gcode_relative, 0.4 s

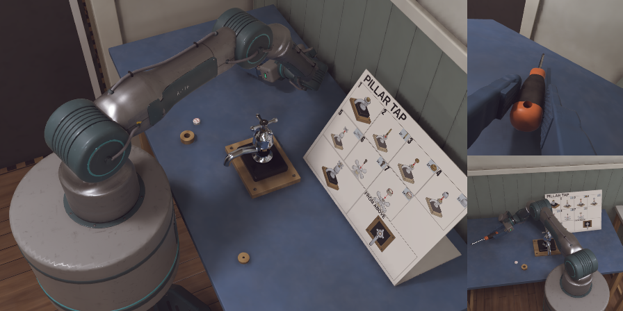R 576 464 869, -34 88 -32, 92 38 6, 32. Base. Camera 31 -766 2000, 23 60 -77, 93 -37 -1

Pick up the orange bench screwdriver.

G91 G1 X-0.1 Y-2.5 Z4.7 A0.1 B-0.6 C0.5 S0.1
